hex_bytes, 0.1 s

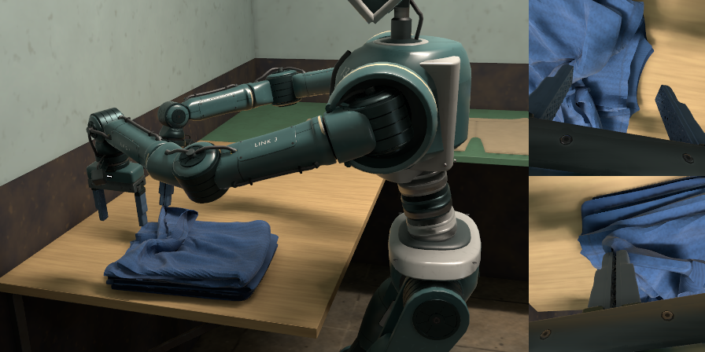R -257 573 1495, -14 97 -18, 96 10 -24, 2. L -319 536 1307, 3 100 9, -93 -1 36, 87. Base. Camera 1489, -1 33 94, 100 3 0

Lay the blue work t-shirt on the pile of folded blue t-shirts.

8177B28317D08537F2FBE80F8027FE8028017AC2E4800800800
